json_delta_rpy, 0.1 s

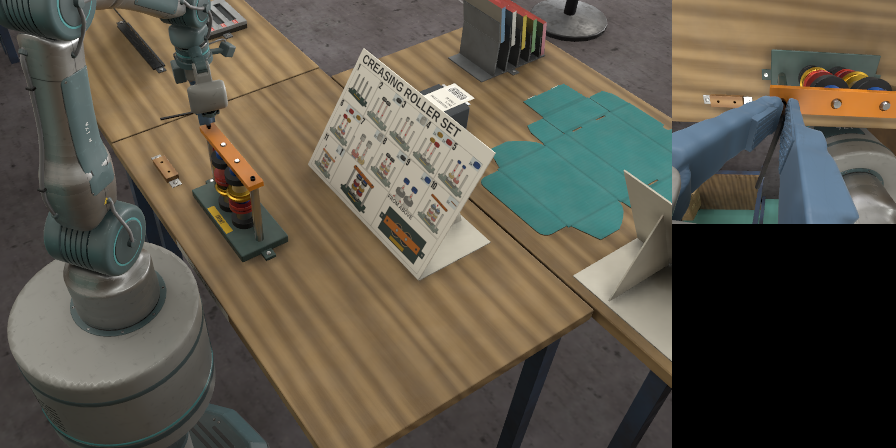R 375 158 216, 2 -2 -100, -43 -90 1, 4. Base. Camera -264 -873 1111, 49 50 -71, 71 -70 0

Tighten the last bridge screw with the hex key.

{"arm": {"position": {"x": -0.1, "y": -0.4, "z": -1.9}, "rotation": {"roll": 0.0, "pitch": 0.0, "yaw": 2.6}, "grip": 0.00}}
